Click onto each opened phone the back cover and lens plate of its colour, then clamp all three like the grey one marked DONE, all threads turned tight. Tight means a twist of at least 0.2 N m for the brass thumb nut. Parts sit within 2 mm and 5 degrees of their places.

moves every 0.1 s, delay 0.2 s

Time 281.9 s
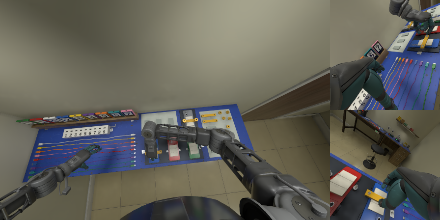C569 R484695254500600500498500400031t515524624i524569625m506569625r490541566e567633263 L394678244501600500456500410096t515512623i521394624m504394625r487393622e365556175 E491569

R524500513500519500500
R524501513500519499500
R524501512500520499500e534495492
R523500513500520500500
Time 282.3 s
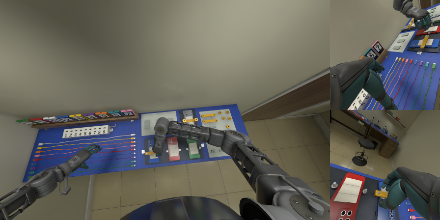C569 R494694259500600500470500405031t515524624i524570625m506570625r490541566e582633260 L394678244501600500456500410096t515512623i521394624m504394625r487393622e365556175 E491569

R524500513500519500500
R524500513500519500500
R523500512500519500500
R524500512500519500500
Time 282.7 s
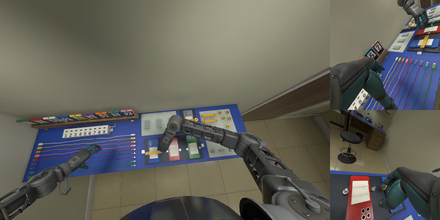C569 R504694264500600500444500417031t515524624i524570625m506570625r490541566e596631256 L394677244501600500456501410096t515512623i521394624m504394625r487393622e365556175 E491569

R524500513500520500500
R524500513500520500500
R524500513500519500500
R524501513500519500500
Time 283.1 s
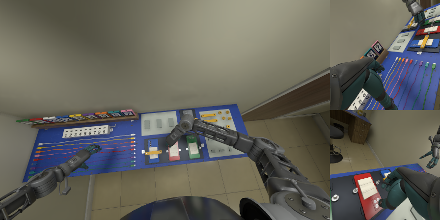C569 R514694270500600500423500436031t515524624i524570625m506570625r490541566e608627250 L394677244501600500456500410096t515512623i521394624m504394625r487393622e365556175 E491569

R524500513500519500500
R524500512500519500500
R524500512500519500500
R524501513500520500500
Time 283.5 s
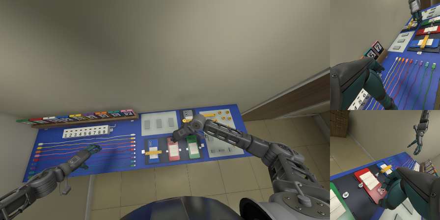C569 R525694275500600500408500460031t515524624i524570625m506570625r490541566e619622244 L394677244501600500456500410096t515512623i521394624m504394625r487393622e365556175 E491569

R524500513501520500500
R524500513501519500500
R524500513500519500500
R524501513500519499500
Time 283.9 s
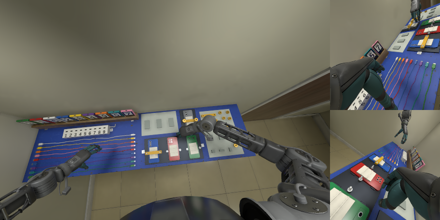C569 R535694280500600500401500488031t515524624i524570625m506570625r490541566e627616238 L394677244501600500456500410096t515512623i521394624m504394625r487393622e365556175 E491569

R524500513500520499500
R523500512500520500500
R524500513500519500500
R524500513500519500500
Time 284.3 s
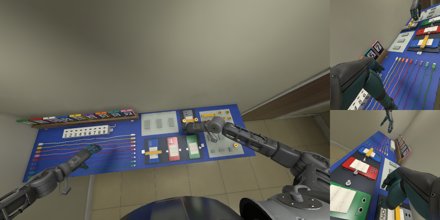C569 R545694286501600500401501516031t515524624i524570625m506570625r490541566e633609234 L394677244501600500456500410096t515512623i521394624m504394625r487393622e365556175 E491569

R524500513500519500500
R524500512500519500500
R524500512501520499500
R524500513501520499500
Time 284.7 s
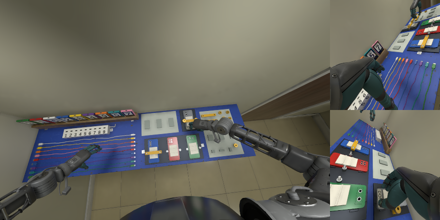C569 R555694291500600499410500543031t515524624i524570625m506570625r490541566e637604230 L394677244501600500456500410096t515512623i521394624m504394625r487393622e365556175 E491569

R523501513500519500500
R524501513500519500500
R524500512500520500500
R524500512500520500500
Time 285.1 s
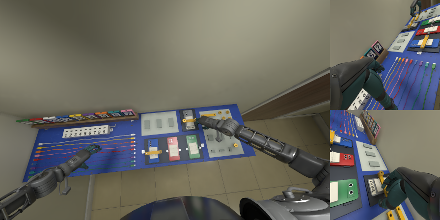C569 R565694297500600500426500567031t515524624i524570625m506570625r490541566e639601226 L394677244501600500456500410096t515512623i521394624m504394625r487393622e365556175 E491569

R524500513500520499500
R524500513500519499500
R523500512500519500500
R523500513500519500500
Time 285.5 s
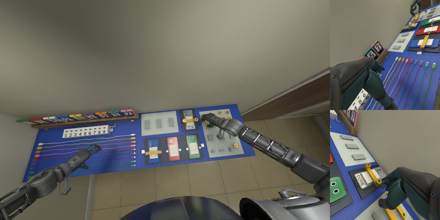C569 R575694302500600500448500585031t515524624i524570625m506570625r490541566e639603220 L394677244501600500456500410096t515512623i521394624m504394625r487393622e365556175 E491569

R523503513500519499500
R521512511500517499500
R517521509501514500500
R511524506501510500500
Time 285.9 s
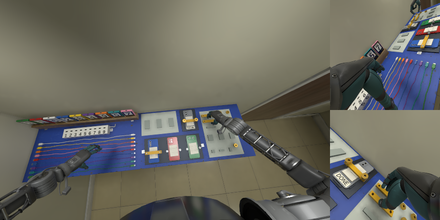C569 R585694307500600499473501596031t515524624i524570625m506570625r490541566e636608214 L394677244501600500456500410096t515512623i521394624m504394625r487393622e365556175 E491569

R506520503500505499500
R502511501500502499500
R500504501
R500501500
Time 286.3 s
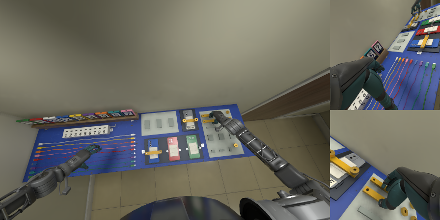C569 R591703310500600500488500599031t515524624i524570625m506570625r490541566e630617211 L394677244500600500456500410096t515512623i521394624m504394625r487393622e365556175 E491569

hold
R500500500
R500505501
R500510501500500501500
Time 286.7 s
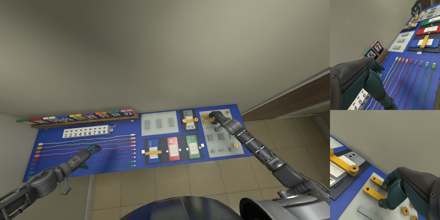C569 R591704310501600500489500599031t515524624i524570625m506570625r490541566e629618211 L394678244500600500456500410096t515512623i521394624m504394625r487393622e365556175 E491569

R499514501
R500514501
R499512501
R500509500
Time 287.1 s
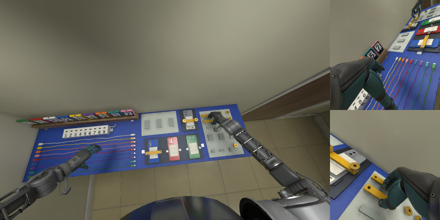C569 R591709310500600500489500599031t515524624i524570625m506570625r490541566e627620212 L394678244500600500456500410096t515512623i521394624m504394625r487393622e365556175 E491569

R500505500
hold
Rm500502501
Rt500506500i500495500m500497501
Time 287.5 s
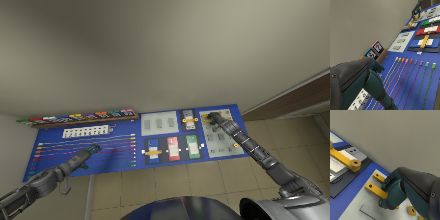C569 R591711311500600500489500599030t515524624i524570625m506568625r490541566e625622212 L394678244500600500456500410096t515512623i521394624m504394625r487393622e365556175 E491569

hold
Ri500495500m500496500
Rt500505500i500495500m500495500
Rt500505500i500495500m500495500
Rt500502500i500494500m500495500
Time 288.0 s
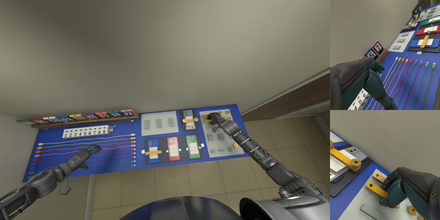C569 R591712310500600500489500599021t515529625i524565625m506565625r490541566e625622212 L394678244500600500456500410096t515512623i521394624m504394625r487393622e365556175 E491569

Rt501504499i499498499m500499499
Rt501509497i499498498m500498498r500500499
Rt502514496i499497498m500497498r500500497
Ri499495498m500496498
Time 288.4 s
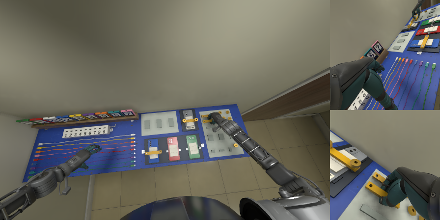C569 R591712311500600500489500599017t515529625i524561626m506561626r490541566e625622212 L394677244500600500456500410096t515512623i521394624m504394625r487393622e365556175 E491569

Rt501511497i499493499m500495498r500500497
Rr500500497
hold
Ri499494498r500500497
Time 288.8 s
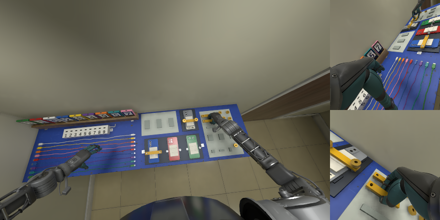C569 R591712310500600500489500599016t515532624i524563625m507562625r490541563e625622212 L394677244500600500456500410096t515512623i521394624m504394625r487393622e365556175 E491569

hold
R500499500r500501497
R500494500
R500488500
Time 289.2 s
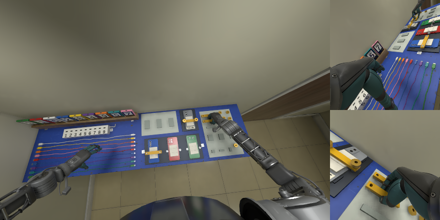C569 R591712310500600500489500599016t515532624i524562626m507562625r490541559e625622212 L394677244500600500456500410096t515512623i521394624m504394625r487393622e365556175 E491569

R499480499r500501498
R496474498
R491469493
R484467488
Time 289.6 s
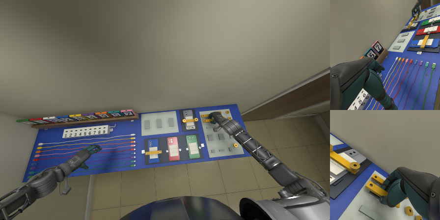C569 R590707310500600500489500599016t515532624i524562625m507562625r490542557e627620211 L394677244501600500456500410096t515512623i521394624m504394625r487393622e365556175 E491569

R473477479
R464490473
R458499469
R456500468
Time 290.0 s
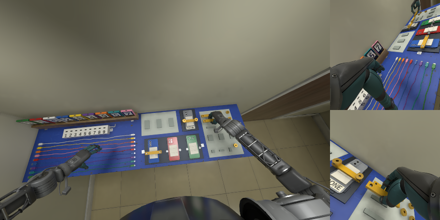C569 R584695305500600500489500599016t515532624i524562625m507562625r490542556e630616207 L394678244501600500456501410096t515512623i521394624m504394625r487393622e365556175 E491569

R456500468
R456499468
R457500468e477513478
R457500468
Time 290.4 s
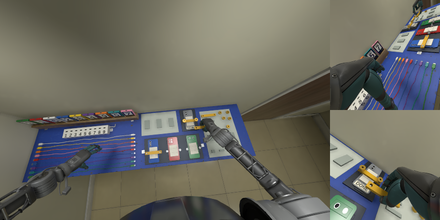C569 R566695292500600500489500599016t515532624i524562625m507562625r490542556e621624196 L394677244500600500456500410096t515512623i521394624m504394625r487393622e365556175 E491569

R457500468
R456499467500499501500
R456500467
R457500468
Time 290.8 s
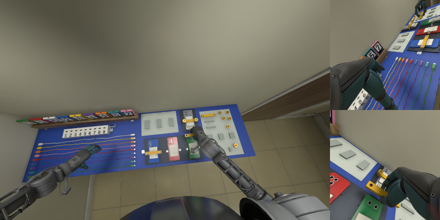C569 R548695279500600500489500599016t515532624i524562625m507562625r490542556e610629187 L394677244500600500456500410096t515512623i521394624m504394625r487393622e365556175 E491569

R457500468e470505480
R459501469e472503482
R464508473e475502486
R470515478
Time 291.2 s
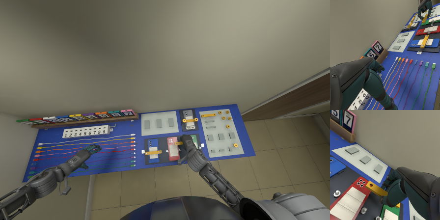C569 R529695265499600500489500599016t515532624i524562625m507562625r490542556e597632177 L394677244500600500456500410096t515512623i521394624m504394625r487393622e365556175 E491569

R481518486
R491517493
R497510498
hold
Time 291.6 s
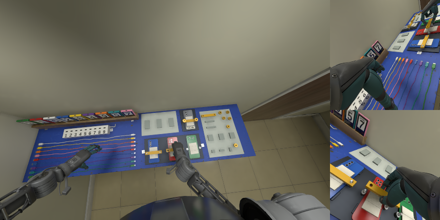C569 R517700256500600500489500599016t515532624i524562625m507562625r490542556e588632172 L394677244500600500456500410096t515512623i521394624m504394625r487393622e365556175 E491569

hold
R501500500
hold
hold
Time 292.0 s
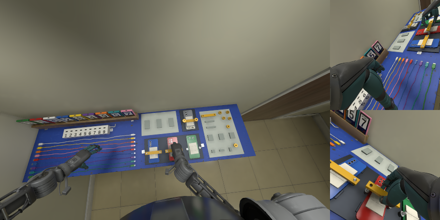C569 R516702255499600500489500599016t515532624i524562625m507562625r490542556e587633172 L394677244500600500456500410096t515512623i521394624m504394625r487393622e365556175 E491569

R500501500
R501502500499500501500
R501502499498501501500
R501502499498501501500
R500503500
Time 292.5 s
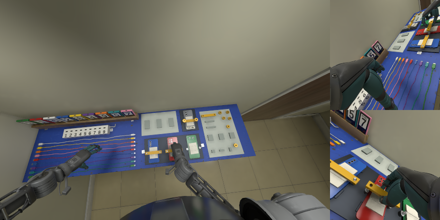C569 R516703255499600500489500599016t515532624i524562625m507562625r490542556e587633172 L394677244500600500456500410096t515512623i521394624m504394625r487393622e365556175 E491569

R501505500
R500506500
R500507500
R500507500
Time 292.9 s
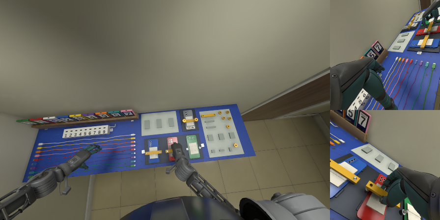C569 R516704255498600498490502599016t515532624i524562625m507562625r490542556e587633173 L394677244500600500456500410096t515512623i521394624m504394625r487393622e365556175 E491569

R500507500t501508498i500496499m499496499r500501500
R500505500t500503500i500499500m500499500r500501500
Rt500499500i500501500m500501500r500499500
Rt500497500i500504500m501504500r500499500
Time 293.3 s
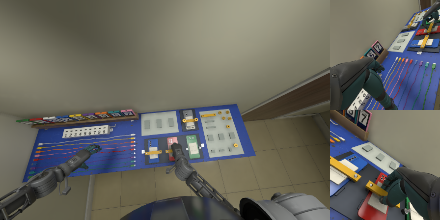C569 R516708255498600498490502599016t515532624i524562625m507562625r490543556e586633173 L394677244500600500456500410096t515512623i521394624m504394625r487393622e365556175 E491569

Rt500496499i500506500m500506500
Rt500495499i500508500m500507500r500499504
Rm500507501r500499506
Ri500505500m500506501r500499507
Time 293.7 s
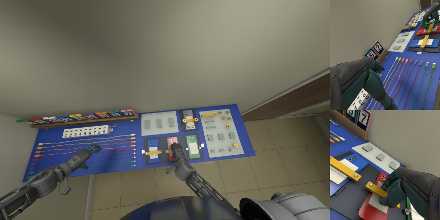C569 R516708255498600498490502599021t515528625i524564625m507564625r490542556e586633173 L394678244500600500456500410096t515512623i521394624m504394625r487393622e365556175 E491569

R500500500i499500500m499506501r500499506
R500496501i500498500r500499504
R500492500t500500501i500498500m500502501r500500503
R500487500m500497500
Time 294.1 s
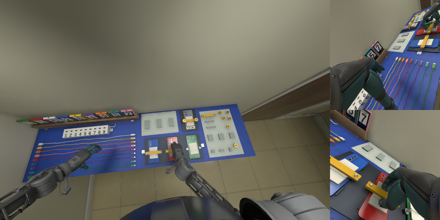C569 R516708255498600498490502599031t514524624i524571625m506570625r490541563e586633173 L394677244500600500456500410096t515512623i521394624m504394625r487393622e365556175 E491569

R500485500
R500486500m500497500
R500489500
R500493500
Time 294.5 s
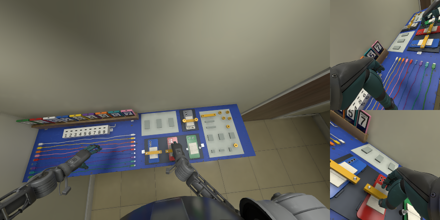C569 R516703255498600498490502599031t514524625i524569625m506570625r490541566e587633172 L394677244501600500456500410096t515512623i521394624m504394625r487393622e365556175 E491569

hold
hold
hold
R500502500t501489500i500511500m500511500
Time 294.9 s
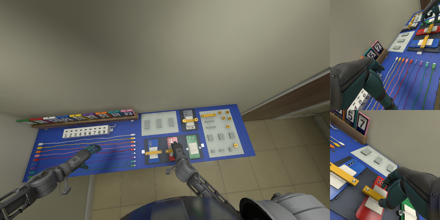C569 R516700255498600498490502599030t514524625i524569625m506569625r490541566e587632172 L394677244500600500456500410096t515512623i521394624m504394625r487393622e365556175 E491569

R499505500501500500500t501477500i500523500m500523500
R499506500t500473500i500526500m500526500
R499506499501500499500
R500506499t500491499e500501502
R499506499e500502502
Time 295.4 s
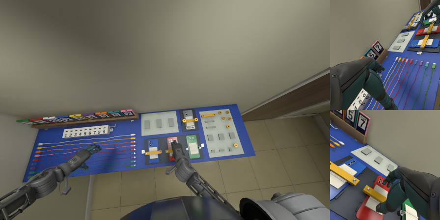C569 R516702255498600499489501599069t515505625i524589626m506589626r490541566e587632172 L394677244500600500456500410096t515512623i521394624m504394625r487393622e365556175 E491569

R500506500501501499500i500501500e498501502
R499506500e497501500
hold
hold
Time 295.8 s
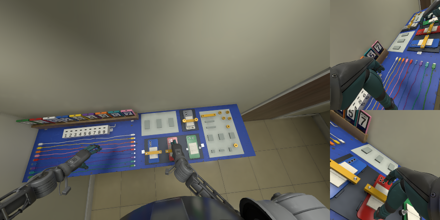C569 R516704255499600500490500600085t515496624i524597625m506597626r490541566e586633172 L394677244501600500456500410096t515512623i521394624m504394625r487393622e365556175 E491569

hold
R500501500
R500505500
R500510500
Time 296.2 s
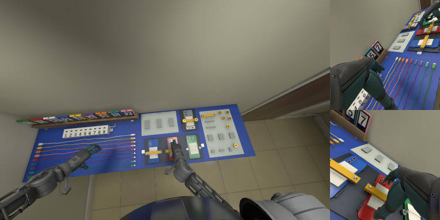C569 R516705255500600500491500600086t515496624i524597625m506597626r490541566e586633172 L394677244500600500456500410096t515512623i521394624m504394625r487393622e365556175 E491569

R500512500
R500511500
R500507500
hold
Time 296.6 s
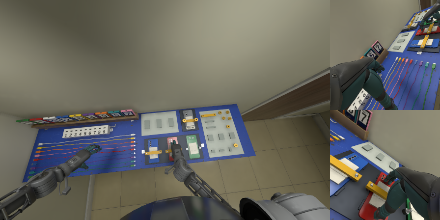C569 R516709255500600500490500600086t515496624i524597625m506597626r490541566e585634173 L394677244500600500456500410096t515512623i521394624m504394625r487393622e365556175 E491569

Rm500501500
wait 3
R500500499
hold
R500500498
hold
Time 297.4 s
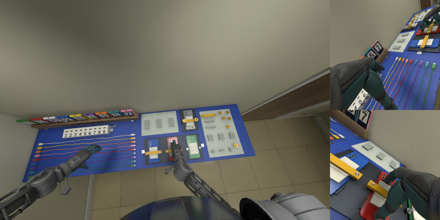C569 R516710254500600500491500600086t515496624i524597625m506597626r490541566e585634173 L394677244500600500456500410096t515512623i521394624m504394625r487393622e365556175 E491569

R500500499
R500500499
hold
hold
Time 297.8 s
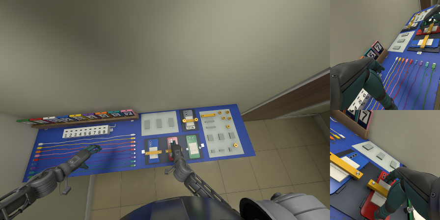C569 R516710254500600500491500600086t515496624i524597625m506598626r490541566e585634173 L394677244500600500456500410096t515512623i521394624m504394625r487393622e365556175 E491569

hold
hold
R500500499
hold
R500500498
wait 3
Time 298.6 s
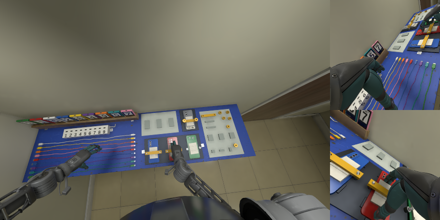C569 R516710253500600500491500600086t515496624i524597625m506598626r490541566e585633172 L394677244500600500456500410096t515512623i521394624m504394625r487393622e365556175 E491569

R500497501
R500492502
R500483502
R500477501
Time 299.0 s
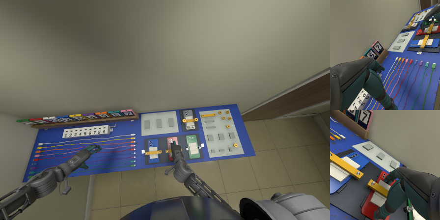C569 R516709253500600500491500600086t515496624i524597625m506598626r490541566e585633172 L394677244500600500456500410096t515512623i521394624m504394625r487393622e365556175 E491569

R500479500
R500484500
R500491501
hold
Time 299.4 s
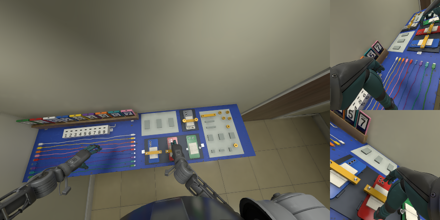C569 R516701254500600500490500600086t515496624i524597625m506598626r490541566e586632171 L394677244501600500456500410096t515512623i521394624m504394625r487393622e365556175 E491569

hold
R506500505t500506500i500494500m500495500
R514499512t500512500i500488500m500489500
R524498522t500512500i500488500m500489500
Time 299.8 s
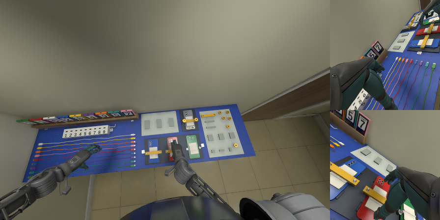C569 R516700254500600500490500600086t515496624i524597625m506598626r490541566e586632170 L394677244500600500456500410096t515512623i521394624m504394625r487393622e365556175 E491569

R531498530t500511500i500489500m500488500e524503520
R536498535t500511500i500488500m500488500
R539498537500499500500t500511500i500488500m500488500
R539498536t500510500i500489500m500488500
